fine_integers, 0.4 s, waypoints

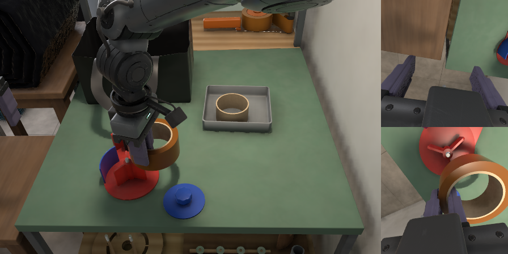R 366 -323 890, 0 0 -100, 96 -28 0, 16. L 392 -27 971, 0 0 -100, 0 -100 0, 94. Camera -97 -463 1397, 73 7 -68, 4 -100 -6
36572,-32260,89044,-25099,-18852,-57,1586,39162,-2689,97064,-31406,0,3,9400

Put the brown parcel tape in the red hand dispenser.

35382,-27806,88980,-21042,-23296,8,20,39182,-2725,97063,-31416,0,-1,9400
